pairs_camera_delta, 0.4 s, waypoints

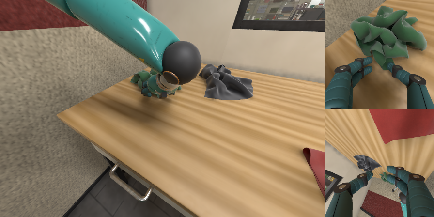R 353 5 85, -20 10 97, -72 66 -22, 30, tips 0 -24 145, 12 23 146, -12 23 146. L -26 -61 424, -25 8 97, 97 9 24, 31, tips 0 24 145, 12 -24 146, -12 -24 147. Base. Head 28 40. Camera 1053, 0 -77 -64

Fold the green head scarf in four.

R: position x=+0 y=+0 z=+0 thumb thumb_x=+0 thumb_y=+0 thumb_z=+0 index index_x=+0 index_y=+0 index_z=+0 middle middle_x=+0 middle_y=+0 middle_z=+0 | L: position x=+0 y=+5 z=+8 rotation rx=+0.0 ry=+0.1 rz=+0.0 grip=-1 thumb thumb_x=+0 thumb_y=+0 thumb_z=+0 index index_x=+0 index_y=+0 index_z=+0 middle middle_x=+0 middle_y=+0 middle_z=+0 | base forward=+0 left=+0 turn_left=+0.0
